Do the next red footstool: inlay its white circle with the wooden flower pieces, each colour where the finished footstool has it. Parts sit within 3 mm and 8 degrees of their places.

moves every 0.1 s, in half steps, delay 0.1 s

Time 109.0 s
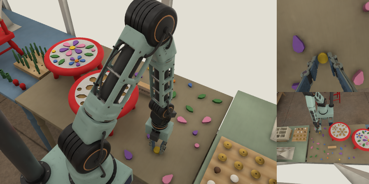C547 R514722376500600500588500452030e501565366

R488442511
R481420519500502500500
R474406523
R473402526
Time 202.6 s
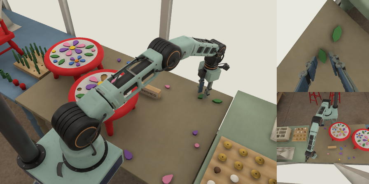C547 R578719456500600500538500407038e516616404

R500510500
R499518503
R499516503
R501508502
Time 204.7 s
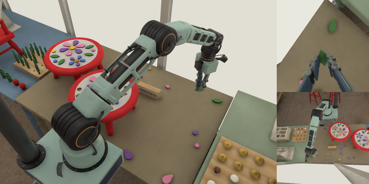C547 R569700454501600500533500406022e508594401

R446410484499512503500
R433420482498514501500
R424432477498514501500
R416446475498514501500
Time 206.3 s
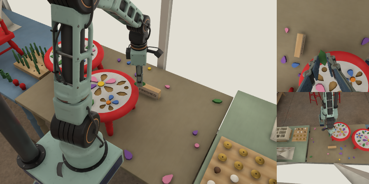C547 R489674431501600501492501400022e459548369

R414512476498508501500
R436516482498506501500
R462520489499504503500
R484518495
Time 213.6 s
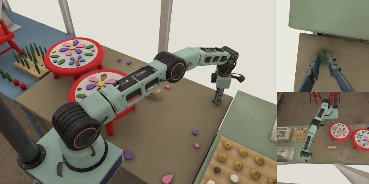C547 R597722448509600501485502401022e520627400

R488464499
R475438500500496500500
R462422498500494500500
R453408498498492501500
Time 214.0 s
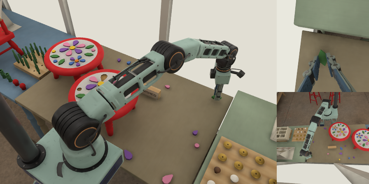C547 R592710448510599501487503401022e516610401

R449406498498490501500
R444410496499488503500
R436412496499486503500
R427422496497484504500
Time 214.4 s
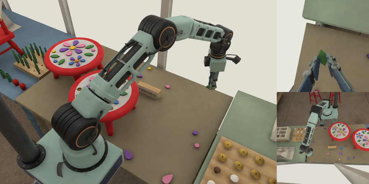C547 R579690447510599503496503400022e506588398

R415434498497484504500
R408448498498484501500
R403458498498484501500
R398468496497484504500
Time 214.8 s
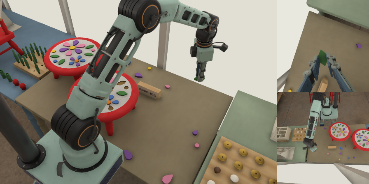C547 R559678447509600503509502400022e492571393

R396476497497484504500
R393482496498484501500
R393488496498484501500
R393494496499484503500
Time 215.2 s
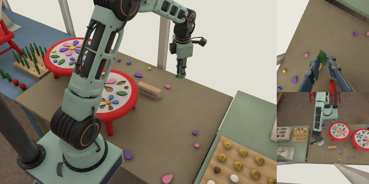C547 R539674446509600504519502402022e482562389

R393498496499484503500
R392500497499484503500
R393500496498484501500
R393502496498484501500
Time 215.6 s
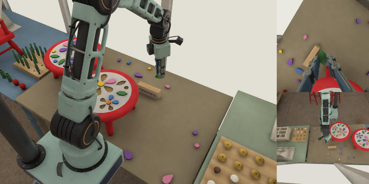C547 R512673445508600504533502406022e468554381

R392502497501484502500
R393502496501484502500
R393504496498486501500
R401506497498488501500
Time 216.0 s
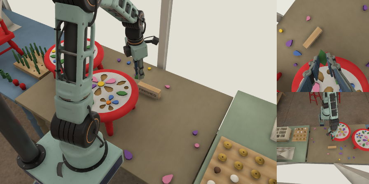C547 R488674444507600505544502410022e459550376

R410510498501490502500
R430516497501494502500
R456520499498496501500
R479518500
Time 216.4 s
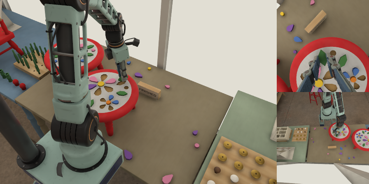C547 R473677444507600506549501413022e455550375

R496512500
R502506499501500502500
hold
R500500500
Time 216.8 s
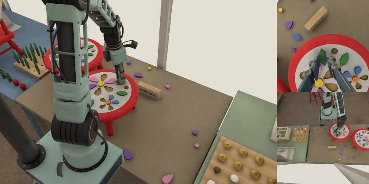C547 R473679444506600506549502413022e456550376

hold
hold
R500506500
R500512500
R500514500
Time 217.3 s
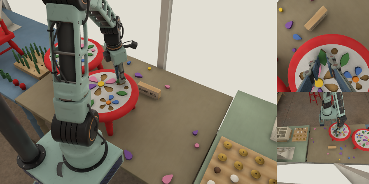C547 R472680444506600506549502413022e456550377

R500512500
R499510498
R500508500
R500508500
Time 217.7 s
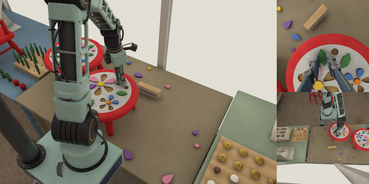C547 R472683444506600506549502413022e456551378

R500508500
hold
hold
R500502500502500499510
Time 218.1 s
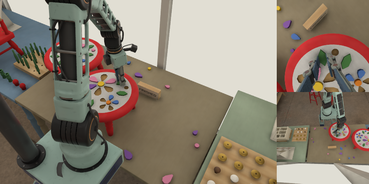C547 R472683444506600506549502413022e456551379

R500502500502500499506
hold
hold
R501500502
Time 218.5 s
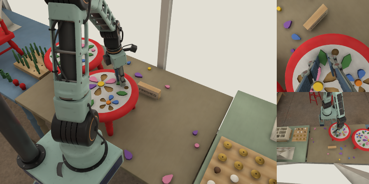C547 R472683444507600506549502413027e456551379

R503486505
R507472512500498500508
R519464535500496500500
R533468562498494501500
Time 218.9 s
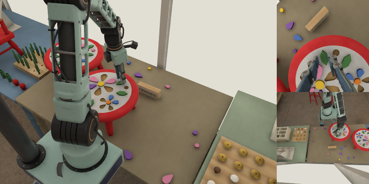C547 R474678447507600507550502414036e456551378

R542480582498492501500
R548490592500490500500
R551496598500488500500
R551504595500488500500
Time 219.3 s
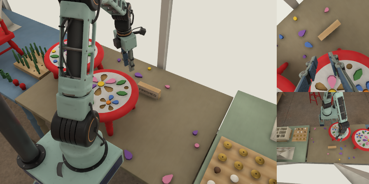C547 R485675467505600505557501418036e462558391

R549514594502488499500
R549526594502488499500
R546542589502488499500
R542556582502488499500
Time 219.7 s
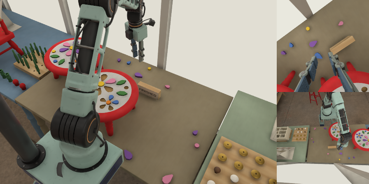C547 R495681487505600505564501423036e470573408

R537566573502486499500
R534578568502486499500
R532586560502488499500
R530590556502488499500
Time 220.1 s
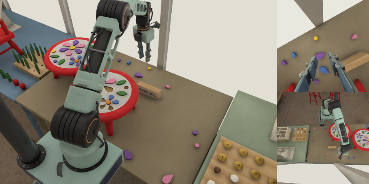C547 R503697502504600504571500430036e477595421

R526588552504488498500
R523582547504490498500
R517564536502492499500
R512546526
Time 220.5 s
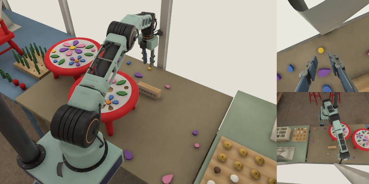C547 R508714512504600505576500435036e480619428

R506528515502498499500
R501516506
R501506502
hold
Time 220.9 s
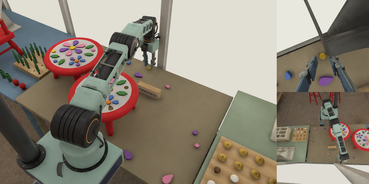C547 R509718514504600505577500436036e480626429

hold
hold
R500512500
R501522502
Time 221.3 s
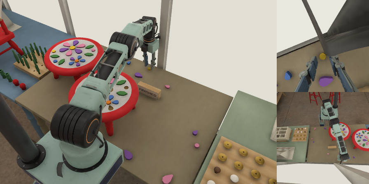C547 R509719514504600505577500436036e480626429

R501520502
R498510501
hold
hold
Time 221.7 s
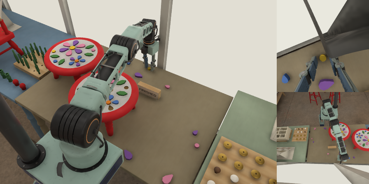C547 R509722514504600505577500436036e480629429

R500500500500500500464
hold
hold
hold
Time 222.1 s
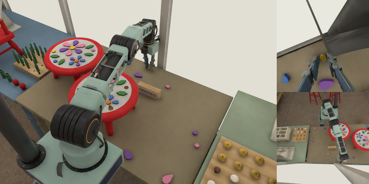C547 R509722514504600505577500436020e480629429

hold
hold
hold
hold
R498484496
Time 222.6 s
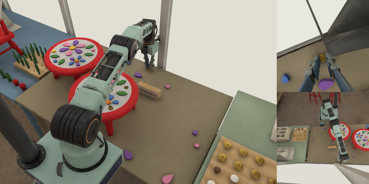C547 R509722514504600505577500436019e480629429

R493464492
R483436482
R472418474500500500500
R467406468
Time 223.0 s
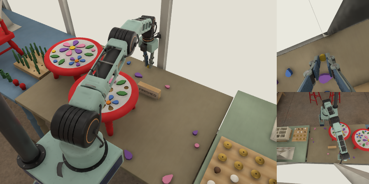C547 R506712511504600506577501436019e478610427

R462404464498502501500
R458406459e483404459
R453410455498502501500
R446424447
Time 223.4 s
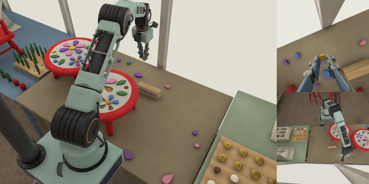C547 R498691503505600507576501435019e473587417

R435436439496502502500
R427448433496504502500
R425460429
R422472428498502501500
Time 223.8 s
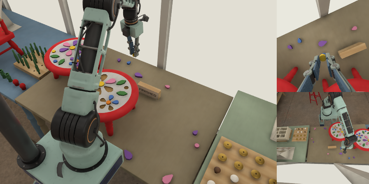C547 R483678489504600507575501434019e465569404

R422480426
R418488424497502499500
R418492424
R419498426498502501500
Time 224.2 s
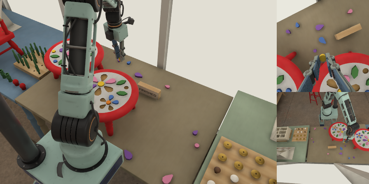C547 R468674475505600507574501433019e458560394

R421500425
R420500423498502501500
R418500424496504502500
R419502426
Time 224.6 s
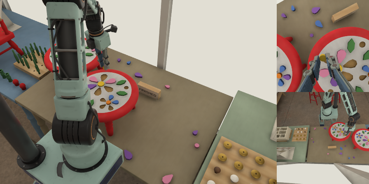C547 R448673456505600506573501432019e450551379

R419504426498502501500
R422506428
R430510433
R447516449498502501500
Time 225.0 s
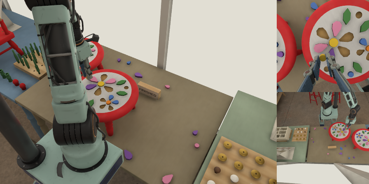C547 R431675440505600506572500431019e445548370

R467522468
R482520484
R494512497
R500506500
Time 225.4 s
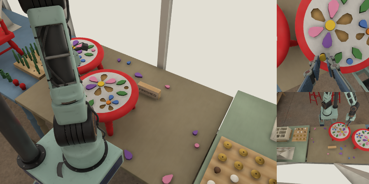C547 R424679434505600505571500430019e444548371

hold
hold
hold
R500504500
R499510498
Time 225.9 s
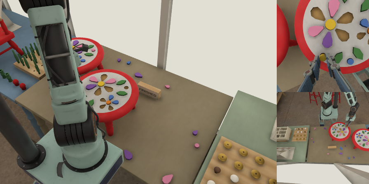C547 R424679434505600505571500430019e444549371

R499512498
R500512500
R500510500
R500510500
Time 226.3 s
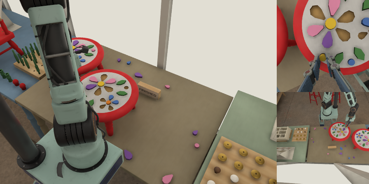C547 R424682434505600505571500430019e443549373

R500510500
R500510500
hold
R500502500
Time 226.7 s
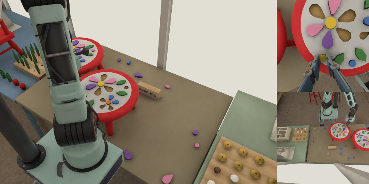C547 R424683434505600505571500430019e443550374

hold
hold
R500502500500500500510
R500502500500500500506
hold
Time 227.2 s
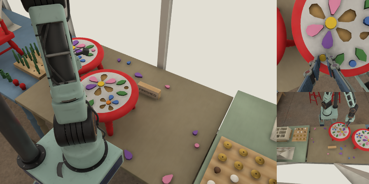C547 R424684434505600505571500430025e443550374

hold
R504494498
R512480496
R530470497500498500510
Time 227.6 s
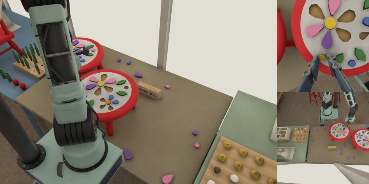C547 R425682433505600505571500430025e444549372

R556468502
R581474502
R598484497500498500500
R606492486498496501500
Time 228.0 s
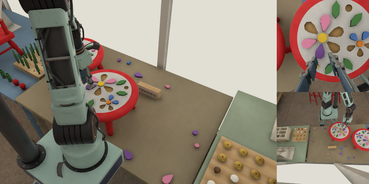C547 R442676433504600505572501431035e448547365

R610496477497496499500
R607496467497496499500
R601498456497494499500
R598498449499494498500
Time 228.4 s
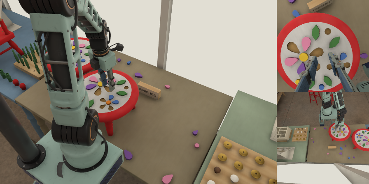C547 R465675426503600504575501434035e452546359

R596500441499496498500
R592500434497496499500
R587500430497494499500
R589502434497494499500
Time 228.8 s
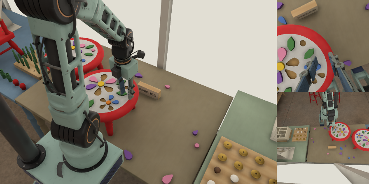C547 R485675412502600504577501437035e454545353

R598504445497496499500
R603510455497496499500
R605514459497494499500
R605518459496494497500
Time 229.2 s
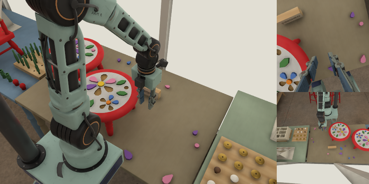C547 R507677401501600503580501440035e460546357

R603522460496494497500
R602530461
R601538464499496498500
R593550466499494498500
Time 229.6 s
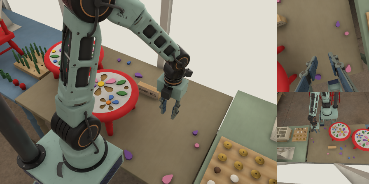C547 R530683392501600502582501443035e473550366

R587562467497494499500
R578572472497496499500
R571584475499496498500
R561590478499496498500
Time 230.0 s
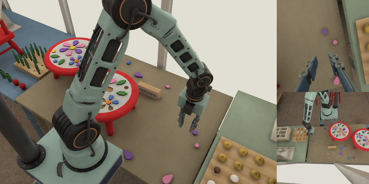C547 R545696386500600500584501445035e488558372

R555588479499496498500
R546576484
R534558491501498497500
R519538494
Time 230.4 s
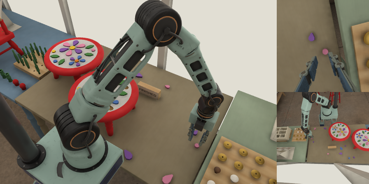C547 R557716381499600500585500448035e508573374

R506520499
R501510502
hold
R500500500500500500500
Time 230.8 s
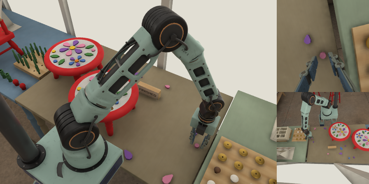C547 R558719381500600500585500448035e510575375

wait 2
R501512502
R502522504
R504520503
R501510502
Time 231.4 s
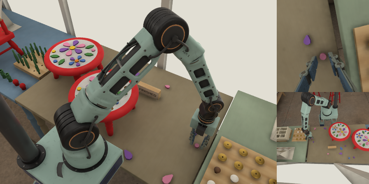C547 R559722382500600500585500448035e512577375

R500502500
hold
R500500500500500500465
hold
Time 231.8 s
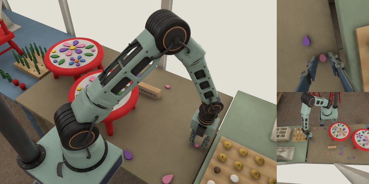C547 R559722382500600500585500448035e513578375

hold
hold
hold
hold
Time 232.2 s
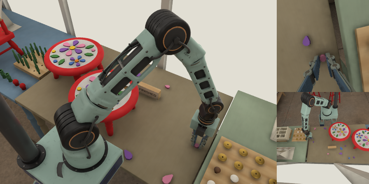C547 R559722382500600500585500448019e513578375

hold
hold
R496484502
R493466504500498500500
R485440510500494500500
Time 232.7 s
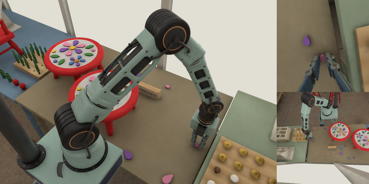C547 R558721382500600500585500448019e512577375

R475420516500490500500
R468406522500486500500
R465404524499482503500
R461404525499478503500
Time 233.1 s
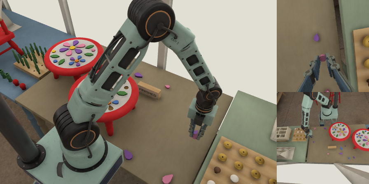C547 R553702386501600501590499456019e496562372

R457410530498474501500
R447420536498474501500
R437430543499474503500
R427444551501472502500
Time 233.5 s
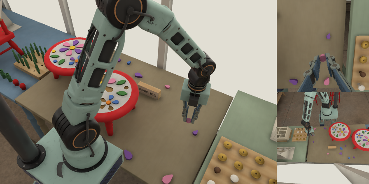C547 R544684392501600500596499471019e483554368

R420458555501474502500
R415472557498474501500
R414484560498474501500
R414494560501474502500
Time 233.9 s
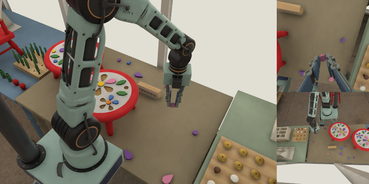C547 R524674405501600500600499494019e468548364

R413500558501474502500
R412502559501474502500
R411502562501472502500
R412504561501472502500
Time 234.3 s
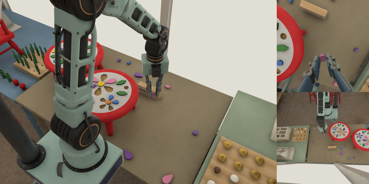C547 R507674417501600500599499512019e464548364

R414506560501474502500
R418510558501478502500
R426512552501482502500
R441514539501488502500
